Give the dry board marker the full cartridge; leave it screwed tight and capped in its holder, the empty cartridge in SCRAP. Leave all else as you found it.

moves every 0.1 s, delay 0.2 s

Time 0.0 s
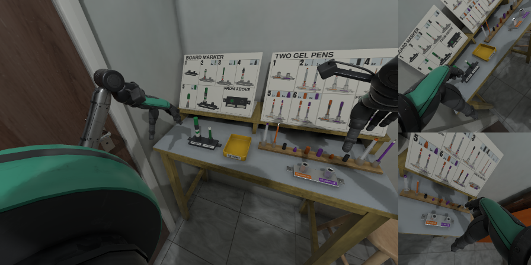C535 R590565331500600500571499571096t515488623i521606624m504606625r487607622l472604602e598528232 L464571363500600500429499429096t515512623i521394624m504394625r487393622l472396602e414583301

hold
B503499500
B510498500
B519496500
R503502502 L503501502 B526493500
B532492500
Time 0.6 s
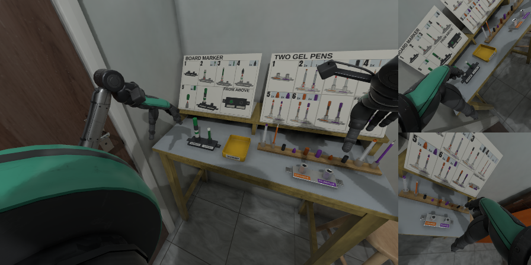C535 R591565331501600501571499571096t515488623i521606624m504606625r487607622l472604602e599528232 L464571363500600500429500429096t515512623i521394624m504394625r487393622l472396602e415583302

B534492500
B533492500
B529492500
B523494500
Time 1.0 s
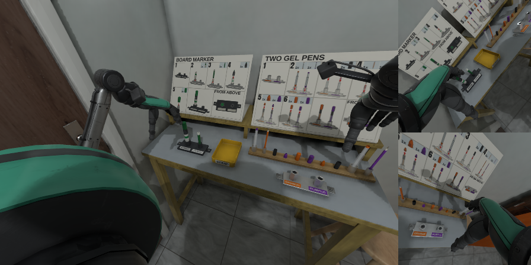C535 R590565331500600500571500571096t515488623i521606624m504606625r487607622l472604602e596528230 L464571363499600499429499429096t515512623i521394624m504394625r487393622l472396602e412583300

B514497500
hold
hold
hold
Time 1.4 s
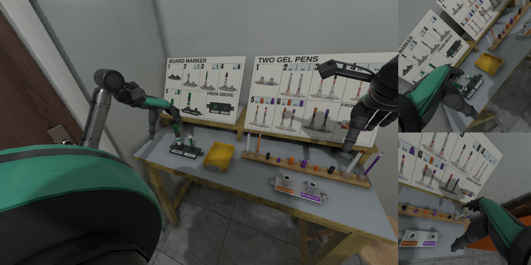C535 R590565331500600500571500571096t515488623i521606624m504606625r487607622l472604602e597528231 L464571363499600499429499429096t515512623i521394624m504394625r487393622l472396602e413583301

hold
hold
hold
hold
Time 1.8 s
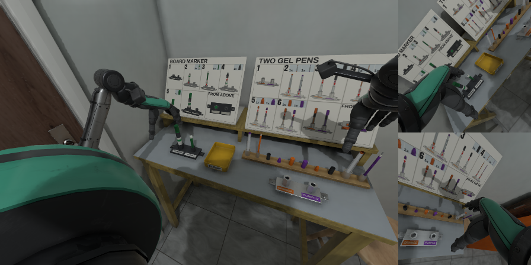C535 R590565331500600500571500571096t515488623i521606624m504606625r487607622l472604602e598528232 L464571363499600499429499429096t515512623i521394624m504394625r487393622l472396602e413583301

hold
hold
Li501500500r500505501
Lm501500500r500528499l501515506
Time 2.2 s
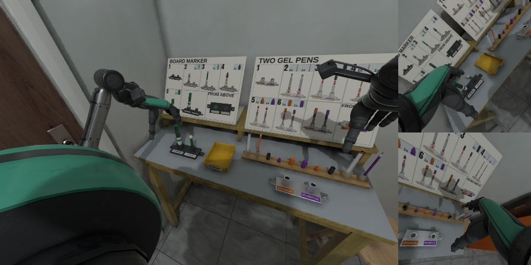C535 R590565331500600500571499571096t515488623i521606624m504606625r487607622l472604602e598528232 L464571363500600500429499429096t515512623i521394624m504394625r487393622l472396602e414583301

Li502500500m502500500r501560478l505546502
Lr502560452l507564478
Lr504536447l506549454
Ll503521458
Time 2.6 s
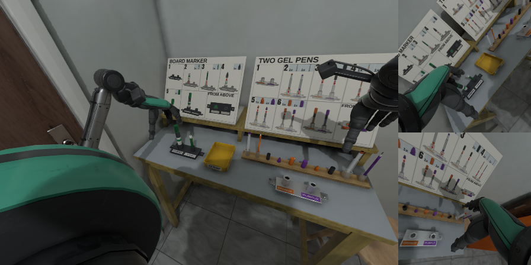C535 R590565331500600500571500571096t515488623i521606624m504606625r487607622l472604602e598528232 L464571363500600499429499429096t515512623i523395624m506394625r490458589l477453595e414583301

Ll500500478
Ll500498493
L500500502t500496501i501507501m500504500r500500499l501499496
L501502509500499500500t500490501i501513501m500510500e493491501
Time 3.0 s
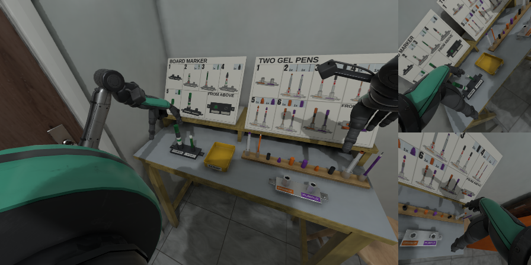C535 R590565331500600500571500571096t515488623i521606624m504606625r487607622l472604602e598528232 L464571363500600499429499429096t515512623i523394624m506394625r490460567l478461562e414583301

L502503515t500489501i500514501m500512500e489487502
L502504517500499500500t500488500i500512500m500512500e493489504
L502504517500498500500t500488500i500512500m500512500
L502503518501498500500t500487500i500511500m500512500
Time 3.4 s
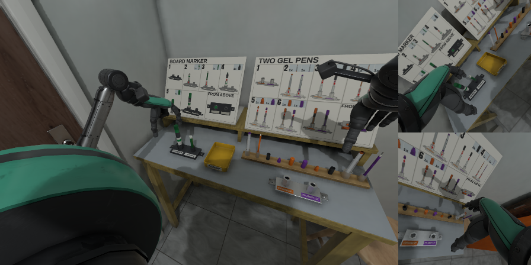C535 R590565331500600500571500571096t515488623i521606624m504606625r487607622l472604602e598528232 L465572368499600499430499428078t515501624i524410626m506406625r490460566l479461559e411579302

L502503517501498500500t500486500i500511500m500512500
L502503517501497499500t500488500i500512500m500512500
L502503517501497499500t500490500i500512500m500512500
L501504517500497500500t500491500i500506500m500512500
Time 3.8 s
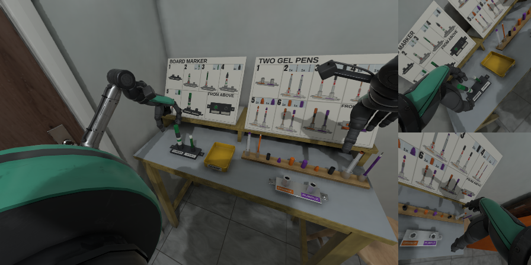C535 R590565331500600500571500571096t515488623i521606624m504606625r487607622l472604602e598528232 L466574377500600500433500426044t515483624i524426626m506423625r490460566l479461559e411576305

L502504517500497500500t500492500i500505500m500505500
L502504517t500497500m500504500
L502504517501498500500t500497500
L502503517501498500500t500496499i500503499m500504499r500500499e504497508
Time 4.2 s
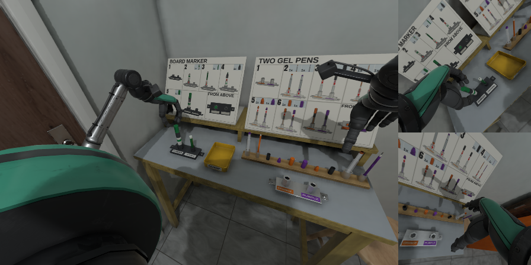C535 R590565331500600500571499571096t515488623i521606624m504606625r487607622l472604602e598528232 L466576383500600499435499424029t515476624i524432626m506431625r490460566l479461559e411574309

L502503517501498500500t500499500i500500499m501501500r500499500e505498508
L502504516t500499500i500499500r500499500
L501503513500499500500r500500501
L500502507500499500500
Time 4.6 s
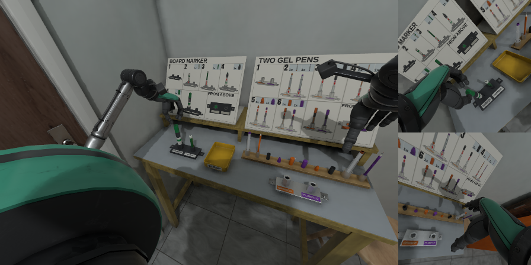C535 R590565331500600500571500571096t515488623i521606624m504606625r487607622l472604602e598528232 L467577390500600500437500422026t515474624i524433625m506433625r490459566l479461559e413571312

hold
hold
Lr500500499
hold
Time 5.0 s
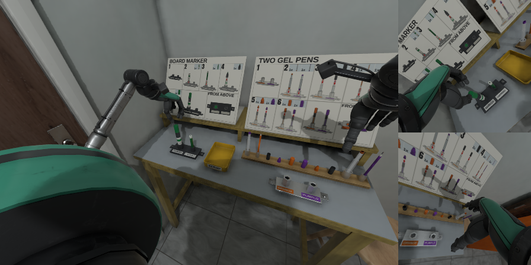C535 R590565331500600500571500571096t515488623i521606624m504606625r487607622l472604602e598528232 L467578392500600500438500422026t515474624i524432625m507433625r490460566l479461559e413571313

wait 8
L498503501500512500500
L495508503500526500500
L493511504500535500500
L494513504500540500500
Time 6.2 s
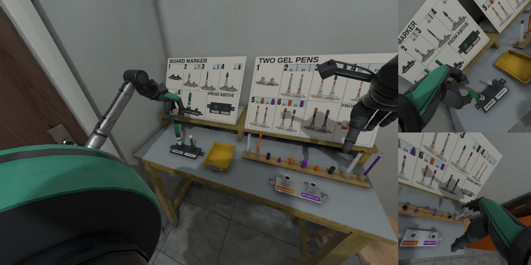C535 R590565331500600500571500571096t515488623i521606624m504606625r487607622l472604602e598528232 L466580393499600500425499434026t515474624i524432625m507433625r490460566l479461559e413570314

L496513502500546500500
L498513501500550500500
L499511501501545499500
L498509501501537499500
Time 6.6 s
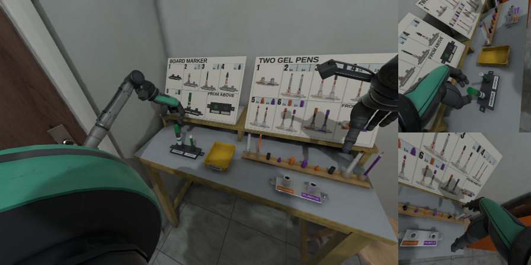C535 R590565331500600500571499571096t515488623i521606624m504606625r487607622l472604602e598528232 L465586394499600499400499495026t515474624i524432625m507433625r490460566l479461559e416561321

L498508500500532500500
L498507500500529500500
L500507500500526500500
L501506499501523501500
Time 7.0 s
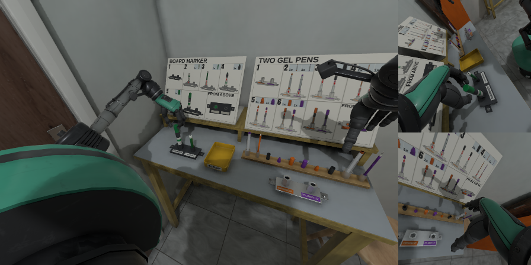C535 R590565331500600500571499571096t515488623i521606624m504606625r487607622l472604602e598528232 L464589394500600500408500539026t515474624i524432625m507433625r490460566l479461559e425555330

L501506499501521501500e519496510
L501506499500521501500e516487510
L500506500500521500500e513480510
L499507500500520500500e512479509
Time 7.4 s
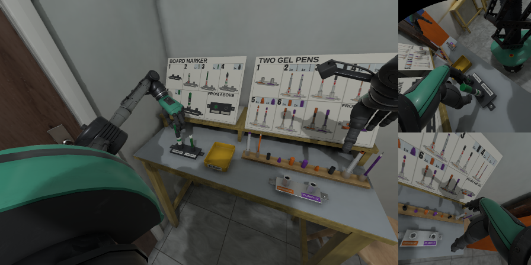C535 R590565331500600500571499571096t515488623i521606624m504606625r487607622l472604602e598528232 L465592394500600500426500567026t515474624i524432625m507433625r490460566l479461559e433553335

L499508500500519501500e513481508
L499508500500519501500e515483507
L499510500500520500500e518487506
L499511500500519500500e518491504
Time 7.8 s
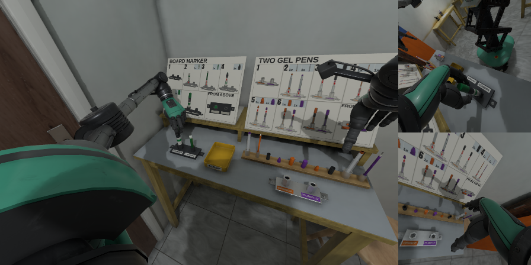C535 R590565331500600500571500571096t515488623i521606624m504606625r487607622l472604602e598528232 L465595394500600500453500588026t515474624i524432625m507433625r490460566l479461559e439544338

L499508499500512501500e511496503
hold
hold
L500500500
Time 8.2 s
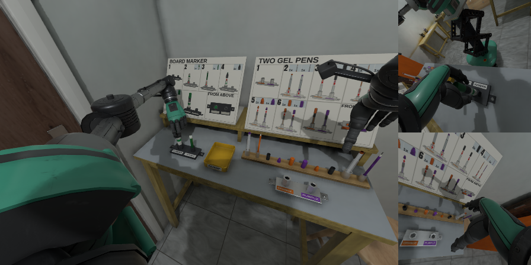C535 R590565331500600500571500571096t515488623i521606624m504606625r487607622l472604602e598528232 L464598394500600500469500595026t515474624i524432625m507433625r490460566l479461559e444542340

hold
hold
L502499500t500498500i500502500m500503500
L503498500t500495500i500505500m500505500
L503498500i500505500m500505500
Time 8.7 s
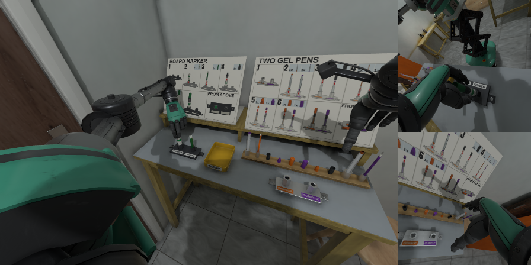C535 R590565331500600500571500571096t515488623i521606624m504606625r487607622l472604602e598528232 L465598394500600500469500595025t515473624i524433625m507433625r490460566l479461559e444542340

Lt500496500i500505500m500506500
Lt500496500i500505500m499500500
Lt500496500i500505500
Lt500501500i500506500
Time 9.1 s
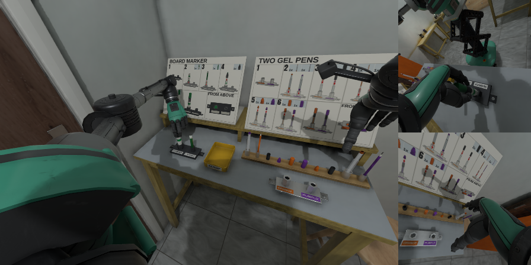C535 R590565331500600500571500571096t515488623i521606624m504606625r487607622l472604602e598528232 L466598394500600500469500595016t515469624i524438626m507437626r490460566l479461559e445542340

Lt500492497i499505498m500507497r500500499
Lt501484494i498508496m500511496r500500497l500500497
Lt501488497i498504498m500508498
Lt502485495i498506497m500508497r500500497l501500497
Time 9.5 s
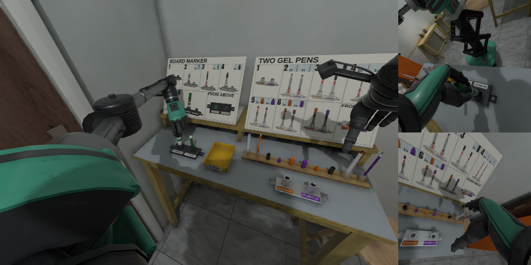C535 R590565331500600500571500571096t515488623i521606624m504606625r487607622l472604602e598528232 L465598394500600500469500595013t515467624i524441625m506438625r490460565l479461559e445542340

L500499500500495500500t502483494i498508497m500509496r500500497l501499498
L500499499500486500500r500500497l501499498
L499500499501468500500t502483494i499509497m499510496r500500497l500500498
L499500499501452499500t503481494i499510497m499511496r500500497l500500498
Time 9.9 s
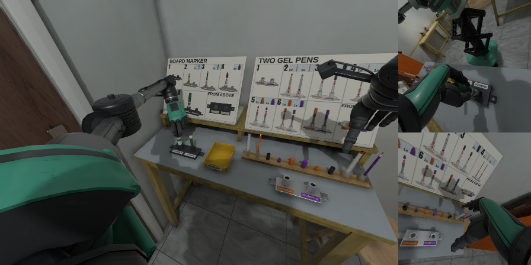C535 R590565331500600500571500571096t515488623i521606624m504606625r487607622l472604602e598528232 L466598394499600500456500590012t514466624i523440625m507438625r490460561l479460555e442542339

L499499499500444499500t505479493m499513495l500500498
L499499500500442499500t506477491i498509497m499516493r500499498l500499498
L500500500500442499500i498507497l500499498
L501500500500442498500t508477491i497508497m499518492r499499498e452482462
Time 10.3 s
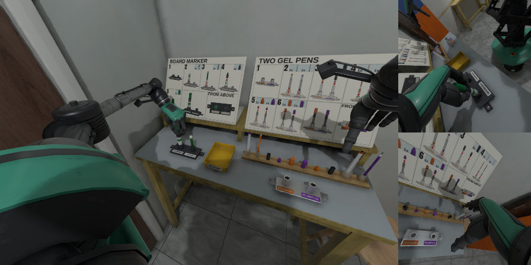C535 R590565331500600500571500571096t515488623i521606624m504606625r487607622l472604602e598528232 L466598394499600500408499540010t512465623i524444624m506436626r491460558l479460553e420540329

L501500499501445498500i497509497r499499499l500499499
L500500499501448499500
L500500500500453499500i498511496m500515493r500498499e481487476
L501499500501459499500
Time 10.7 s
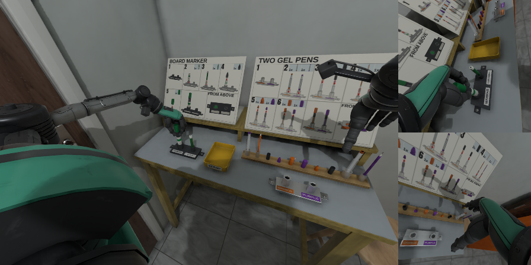C535 R590565331500600500571500571096t515488623i521606624m504606625r487607622l472604602e598528232 L466598393499600499411499454010t518466624i523442625m506439626r490459557l478458551e404533315

L501499500501462499500
L501500500500463499500t500476490
L501500500499463500500e500497500
L501500500500463500500
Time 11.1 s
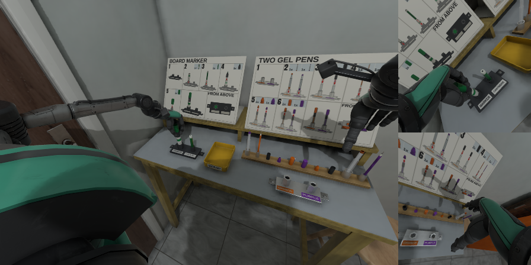C535 R590565331500600500571500571096t515488623i521606624m504606625r487607622l472604602e598528232 L466598393500600500444500417010t518466624i524442625m507439626r490457556l478458551e401527310

L501500501500459500500
L501500501500452500500
L501500502500446500500
L500500502500443501500t500477491
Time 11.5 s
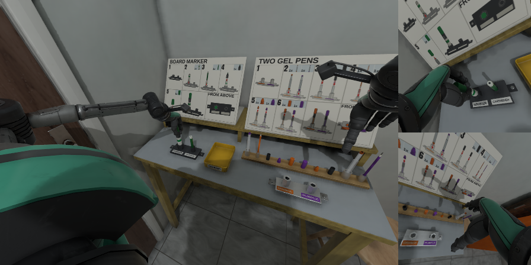C535 R590565331500600500571499571096t515488623i521606624m504606625r487607622l472604602e598528232 L467598393501600500511500401010t517466624i524442625m507439626r490457556l478458551e403530314

L500499502499442501500
L500499501499442501500
L500500501499442501500
L500500501499442501500
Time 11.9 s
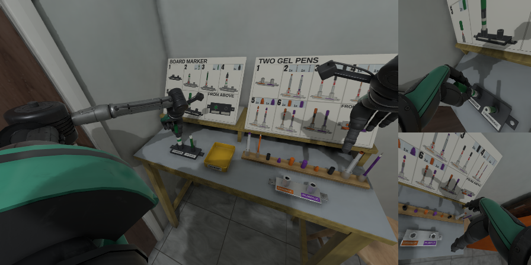C535 R590565331500600500571499571096t515488623i521606624m504606625r487607622l472604602e598528232 L466598394501600500575500434010t517466624i524442625m507439626r490457556l478458551e416539327

L500499500499453501500e536511519
L500499499499475501500
hold
L500499499t499482494i499506498m499512495
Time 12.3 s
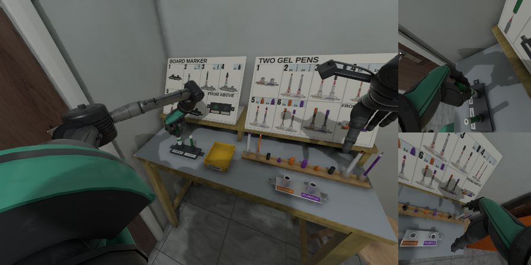C535 R590565331500600500571500571096t515488623i521606624m504606625r487607622l472604602e598528231 L466597394500600501600500492010t517466624i524443625m507439626r490457556l478458551e429544334

Lt498484494
hold
Lt499483494
hold
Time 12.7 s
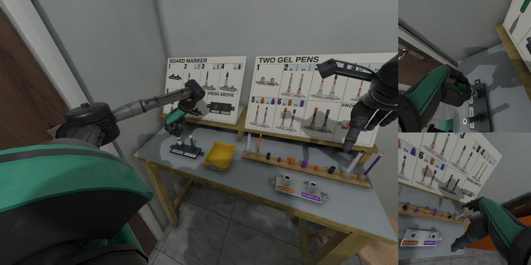C535 R590565331500600500571499571096t515488623i521606624m504606625r487607622l472604602e598528232 L466597394500600500600500492011t516466624i524443625m506438626r490457556l478458551e430544335

hold
L500500498t500491497i499503499m500507497
L500500497500501499500t500499500i500501500m500501500
L500500498500503499500t500501500i500499500m500499500
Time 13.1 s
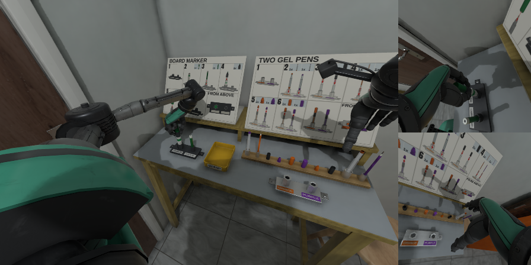C535 R590565331500600500571500571096t515488623i521606624m504606625r487607622l472604602e598528232 L466598394500600500600500492011t516467624i524443625m506438626r490457556l478458551e430544334

L500500499500508500500t500501500i500498500m500498500
L500500499500526500500t500501500i500498500m500498500
L499500500500546500500t500502500i500497500m500497500
L498500499500556500500t499506500i500493500m500495499r500502502l500501501
